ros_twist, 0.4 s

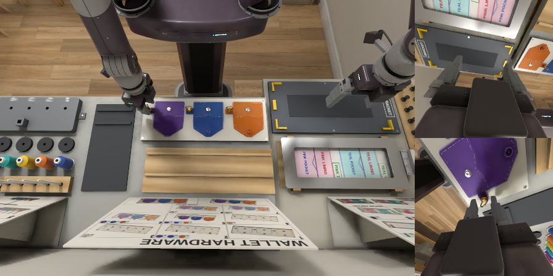R 332 -162 51, -1 0 -100, 97 -24 -1, 32. L 378 412 177, 0 0 -100, 0 -100 0, 94. Base. Camera 654 41 682, -32 -1 -95, -1 100 0

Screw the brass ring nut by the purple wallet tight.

right_twist: {linear: {x: 0.003, y: 0.003, z: 0.001}, angular: {x: 0.01, y: -0.01, z: 2.08}}
right_gripper: {position: 0.032}
left_twist: {linear: {x: 0.000, y: 0.000, z: 0.000}, angular: {x: 0.00, y: 0.00, z: 0.00}}
left_gripper: {position: 0.094}
cmd_vel: {linear: {x: 0.000, y: 0.000}, angular: {z: 0.000}}
